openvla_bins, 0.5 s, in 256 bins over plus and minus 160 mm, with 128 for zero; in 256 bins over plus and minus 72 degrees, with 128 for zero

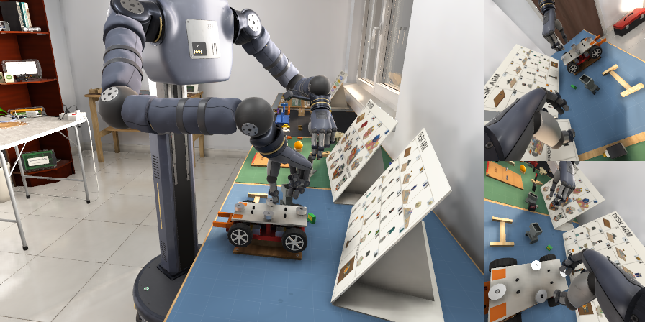R 98 77 746, 0 94 33, 80 -20 56, 38, tips 15 20 124, 24 73 125, 6 73 125, -10 40 66, -21 40 59. L 232 -25 1039, 0 94 33, 7 -33 94, 37, tips 14 -20 125, 23 -73 125, 7 -73 125, -10 -40 66, -21 -39 59. Base. Camera 1216, 0 -94 -33

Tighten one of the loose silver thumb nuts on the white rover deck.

159 138 141 128 107 121 102 128 128 128 128 128 128 128 128 128 128 128 128 128 128 128 128 128 128 128 128 128 100 128 128 128 128 128 128 128 128 128 128 128 128 128 128 128 128 128 128
